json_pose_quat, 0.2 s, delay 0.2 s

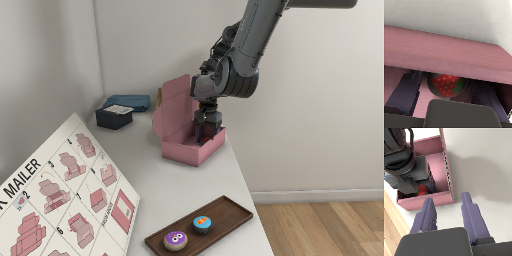R 420 -201 192, 6 82 -57, 100 -7 0, 35. L 337 -60 18, 0 0 -100, -100 7 0, 64. Base. Camera -82 937 535, 40 -83 -39, -90 -44 1
{"right": {"position": [0.420, -0.201, 0.192], "rotation": [0.317, -0.649, -0.603, -0.338], "gripper": 0.035}, "left": {"position": [0.337, -0.060, 0.018], "rotation": [0.002, -0.680, 0.733, 0.002], "gripper": 0.064}, "base": [0.000, 0.000, 0.000]}

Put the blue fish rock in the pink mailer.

{"right": {"position": [0.420, -0.201, 0.193]}, "left": {"position": [0.336, -0.061, 0.051], "rotation": [0.002, -0.680, 0.733, 0.001]}}
